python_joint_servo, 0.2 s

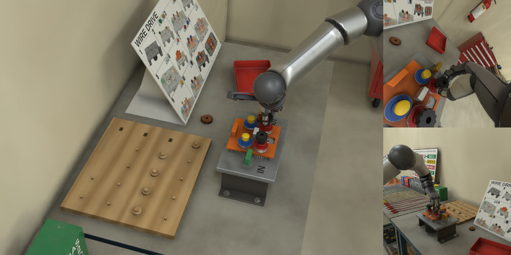R joints 142 41 34 107 -75 -99 150, 435 -265 153, 0 1 -100, -29 -96 -1, 21, tips 13 22 104, 21 56 105, 5 55 105, -8 36 47. Torso joints 695. Base. Camera 534 732 1075, 7 -71 -70, -99 -10 1
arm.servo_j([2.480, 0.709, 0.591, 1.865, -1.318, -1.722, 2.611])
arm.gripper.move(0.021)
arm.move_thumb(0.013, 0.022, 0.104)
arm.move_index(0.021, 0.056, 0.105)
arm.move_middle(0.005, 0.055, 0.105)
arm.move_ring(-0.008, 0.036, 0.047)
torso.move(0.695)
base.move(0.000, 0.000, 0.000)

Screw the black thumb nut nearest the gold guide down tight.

arm.servo_j([2.476, 0.547, 0.449, 1.685, -1.023, -1.710, 2.802])
arm.gripper.move(0.007)
arm.move_thumb(0.013, 0.021, 0.104)
arm.move_index(0.021, 0.057, 0.105)
arm.move_middle(0.005, 0.056, 0.105)
torso.move(0.694)
